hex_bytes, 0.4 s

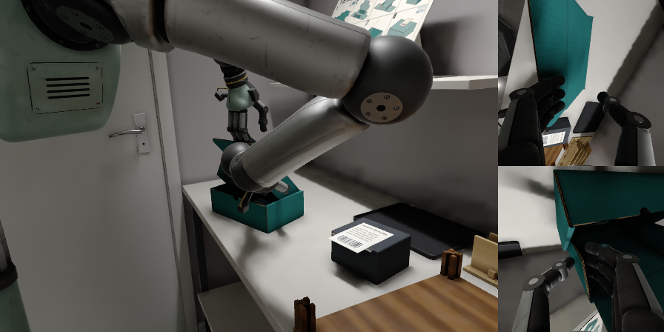R 46 281 830, 32 51 80, -85 -22 48, 17, tips 0 -19 144, 23 15 146, 0 16 146, -23 16 146. L 8 149 904, 25 93 26, 67 -37 64, 50, tips 0 35 145, 23 -33 147, 0 -33 147, -23 -33 147. Base. Camera 1186, -1 26 97, 100 6 0

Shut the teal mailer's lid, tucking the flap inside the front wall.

84B7965B562C8C267D91D80075780180088980880089D7FF8008917FF7EC7F87FE80080080098A800800800800800800800800800800800800800800800
